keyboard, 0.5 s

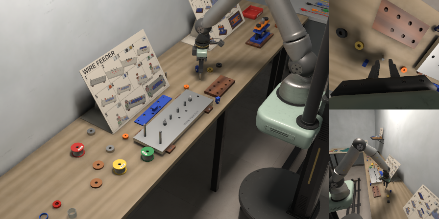R 172 1130 1714, 0 100 0, -8 0 -100, 26. Base. Camera 1201, 0 63 78, 100 0 0

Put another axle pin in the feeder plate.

> f20 w4
